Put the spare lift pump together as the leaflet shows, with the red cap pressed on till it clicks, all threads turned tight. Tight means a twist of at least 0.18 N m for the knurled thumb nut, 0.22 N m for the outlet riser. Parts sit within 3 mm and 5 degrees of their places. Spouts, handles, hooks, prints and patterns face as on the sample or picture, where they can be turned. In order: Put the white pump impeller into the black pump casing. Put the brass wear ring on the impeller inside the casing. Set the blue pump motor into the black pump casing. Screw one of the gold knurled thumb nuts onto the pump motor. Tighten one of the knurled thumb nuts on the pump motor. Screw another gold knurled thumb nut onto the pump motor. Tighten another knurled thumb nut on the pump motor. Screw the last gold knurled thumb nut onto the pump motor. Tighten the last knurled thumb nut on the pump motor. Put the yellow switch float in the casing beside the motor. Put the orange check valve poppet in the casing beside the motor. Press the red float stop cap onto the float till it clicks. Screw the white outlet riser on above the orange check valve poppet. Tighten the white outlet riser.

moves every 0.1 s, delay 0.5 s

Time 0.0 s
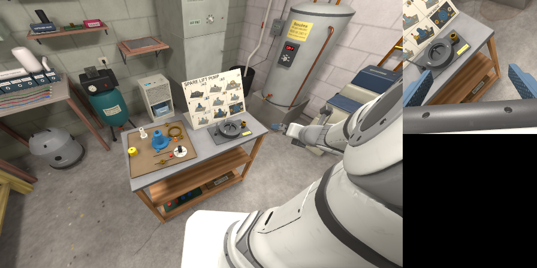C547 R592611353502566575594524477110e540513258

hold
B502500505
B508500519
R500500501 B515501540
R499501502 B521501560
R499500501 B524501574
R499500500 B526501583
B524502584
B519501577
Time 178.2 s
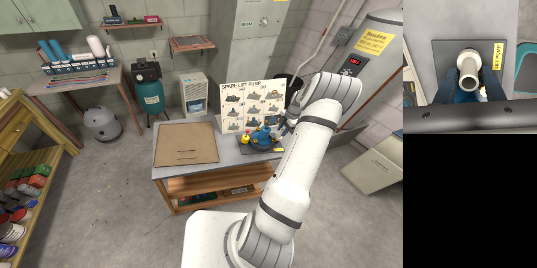C547 R621657393500600499536499407036e581550326

R500499499500554500500
R500499499500556500500
R500499499500556500500
R500499499500556500500
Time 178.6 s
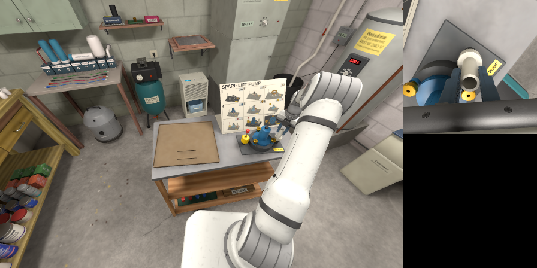C547 R621658393500600500567500426024e581550326

R500499499500556500500
R500499499500556501500
R500499499500556501500
R500499499500556500500
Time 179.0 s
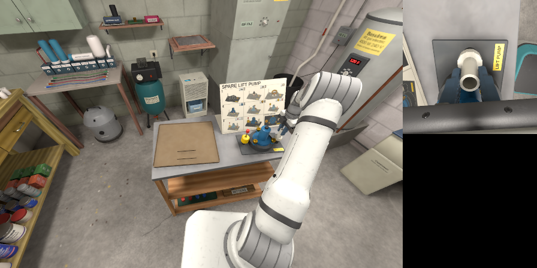C547 R621658393500600500506500400024e581549326

R500499499500556500500
R500499499500556500500
R500499498500556500500
R500499498500556500500
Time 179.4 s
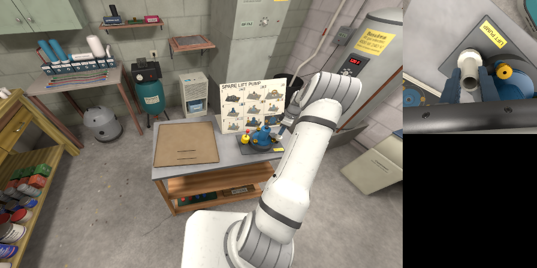C547 R621658393500600500423500436024e581550326

R500499499500556500500
R500499499500556500500
R499499499500556500500
R499499499500556500500
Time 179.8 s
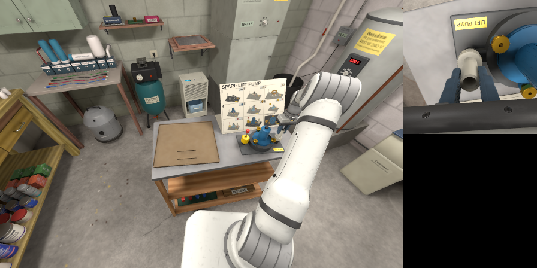C547 R622658393500600499401500514024e581550326

R499499499500556500500
R499499499500556500500
R499499499500556500500
R499499499500556500500
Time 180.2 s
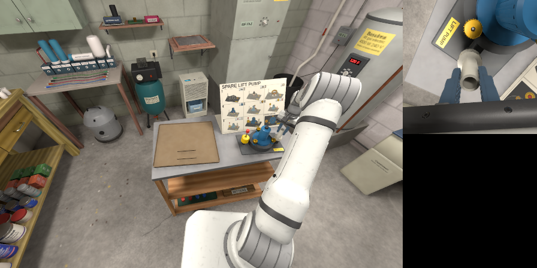C547 R622658393500600499444500583024e581550326

R499499499500556500500
R499499499500556500500
R499499500500556500500
R500499500500556500500
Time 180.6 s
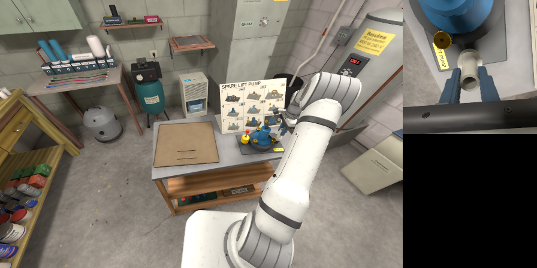C547 R622658393500600499523501597024e581550326

R500499500500556500500
R500499500500552500512
R500499500500535500500
R500499500500516500500
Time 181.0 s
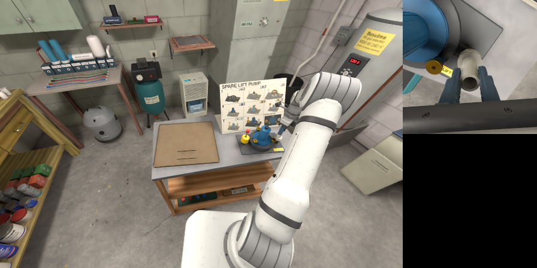C547 R622658393500600499588501548024e581550326

R500500500500505500500
hold
hold
hold
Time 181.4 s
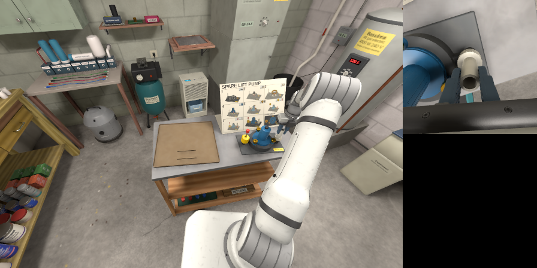C547 R622658393500600499598500480027e581550326

hold
R500500499500477500500
R500500499500454500500
R500499500500445500500
R500499500500444500500
R500500500500444500500
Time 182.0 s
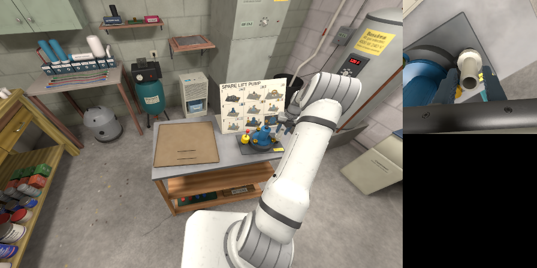C547 R622658393500600499594500466036e581550326

R500500500500444500500
R500500500500444500500
R500500500500444500500
R500500499500444500500
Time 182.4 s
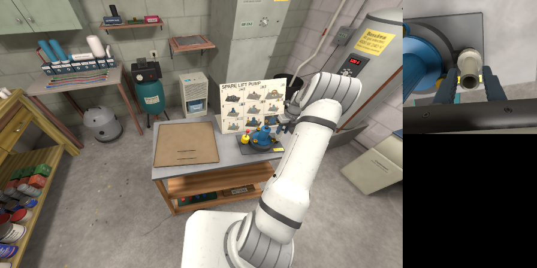C547 R622658393500600499596501529036e581550326

R500499499500444500500
R500499500500445500500
R500500500500445500500
R500500500500444500500
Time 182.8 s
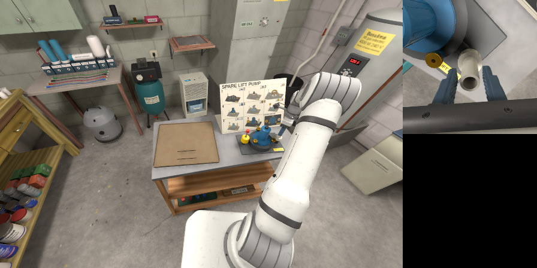C547 R622658393500600499543501590036e581550326

R500500500500444500500
R500500500500444500500
R499500500500444500500
R500499500500444500500
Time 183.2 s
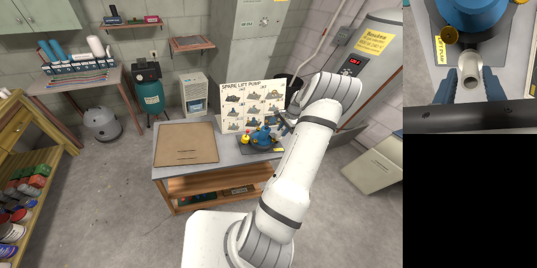C547 R622658393500600500463500593036e581550326

R500499499500444500500
R500500499500444499500
R500500500500444499500
R500500500500444500500
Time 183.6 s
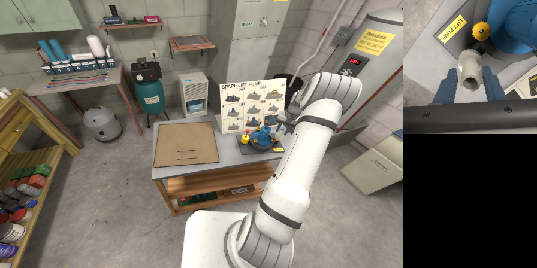C547 R622658393500600500410500544036e581550326

R500500500500444500500
R500500500500444500500
R499499500500444500500
R500500500500445500500
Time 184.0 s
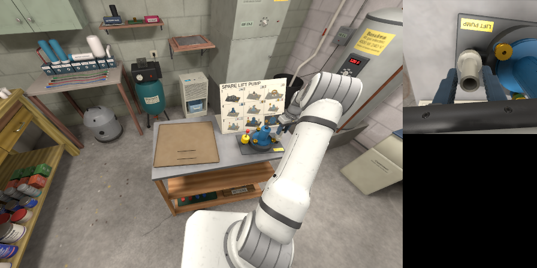C547 R621658393500600500411500454036e581550326

R500500500500445500500
R500500500500444500500
R500499500500447500480
R500499500501465500500
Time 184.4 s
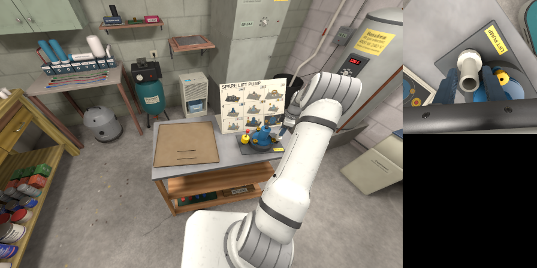C547 R622658393499600499475499403036e581550326

hold
R500500499500517500500
R500500499500541500500
R500500499500552500500
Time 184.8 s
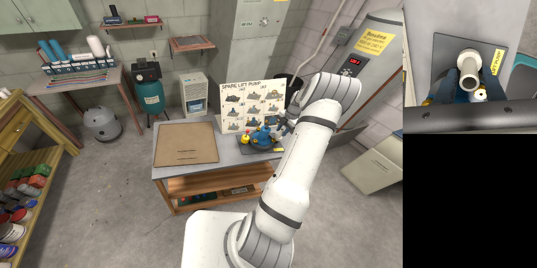C547 R621658393499600499554500416036e581550326

R500500499499554500500
R500500499500554500500
R500500499500554500500
R500500499500554500500
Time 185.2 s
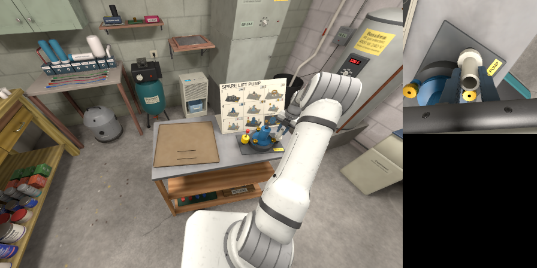C547 R621658393499600500555500417024e581550326

R500500499500554500500
R500500499500554501500
R500500499500554501500
R500500499500554501500
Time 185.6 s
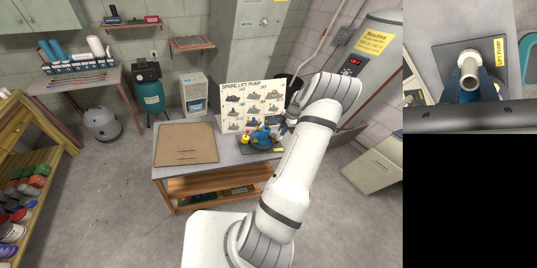C547 R621658393500600500479500402024e581549326

R500500499500554501500
R500500499500554501500
R500500499500553501500
R500500499500553501500
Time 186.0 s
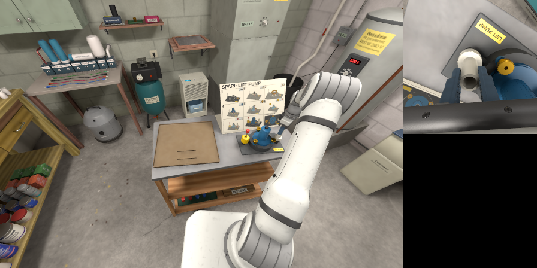C547 R621658393500600500421500439024e581550326

R500500499500554501500
R499500499500554500500
R499500499501554500500
R499500499501554500500
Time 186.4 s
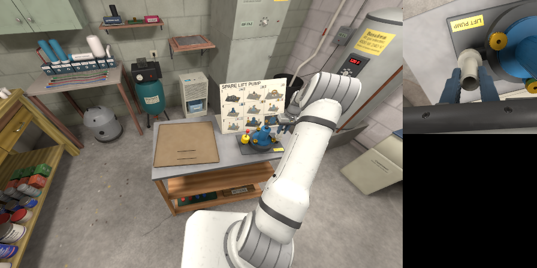C547 R622658393500600499403500524024e581550326

R499500499501554500500
R499500499501554500500
R499500499501554500500
R499500499501554500500
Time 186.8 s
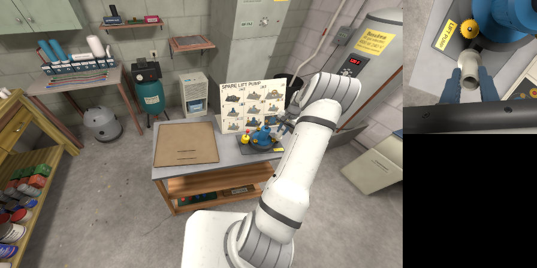C547 R622658393500600499441501581024e581550326

R500500499500556500500
R501500499500556500500
R500500499501555500500
R500500500501556500500
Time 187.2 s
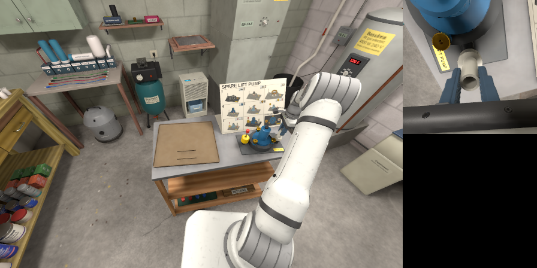C547 R621658393500600499526501596024e581550326

R500500500500552500500
R500500500500533500500
R500500500500513500500
hold
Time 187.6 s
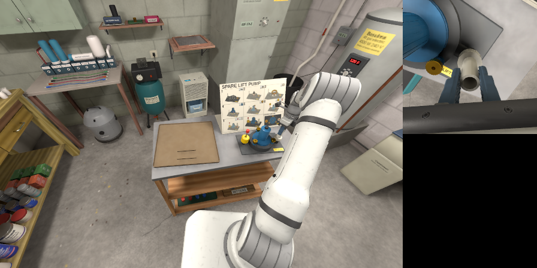C547 R622658393500600499587500549025e581550326

R500500500500501500500
R500500500500503500500
R500500500500515500500
R500500500500526500500
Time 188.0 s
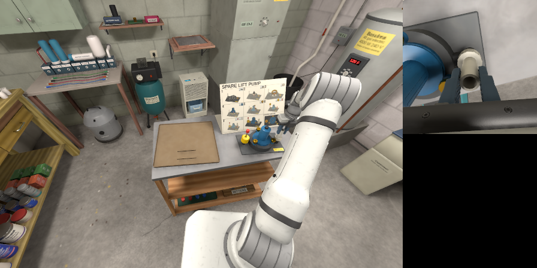C547 R622658393500600499600500492024e581550326

R500500500500521500500
hold
hold
hold
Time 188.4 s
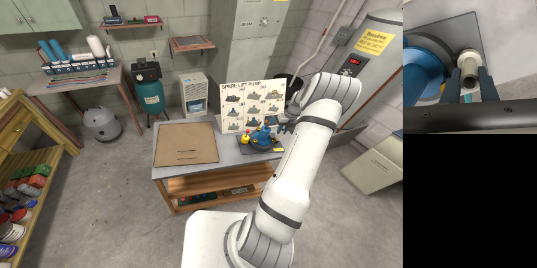C547 R622658393500600499599500488024e581550326

R500500499500502500512
hold
hold
hold
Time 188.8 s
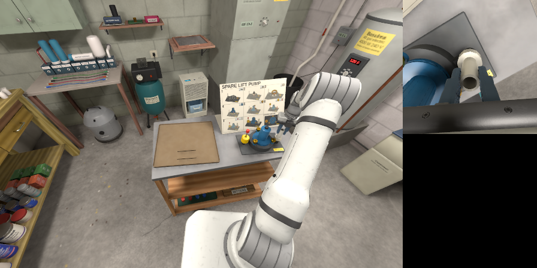C547 R622658393500600499594500467024e581550326

hold
hold
R500494500
R500484500
R499473499
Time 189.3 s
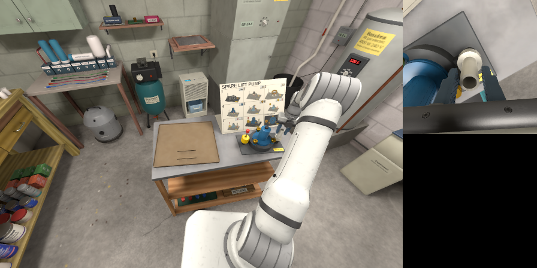C547 R622658393500600499594500466036e581550326

R498464497
R495460492
R491459484
R489464480
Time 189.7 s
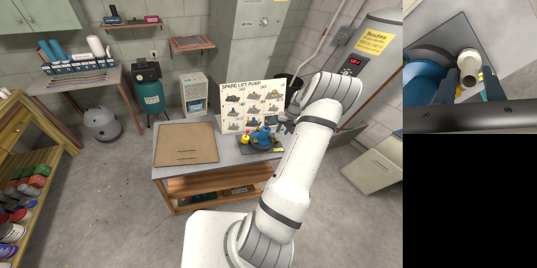C547 R621655393500600499594500465036e580548325

R490471483
R494483489
R497493496
hold
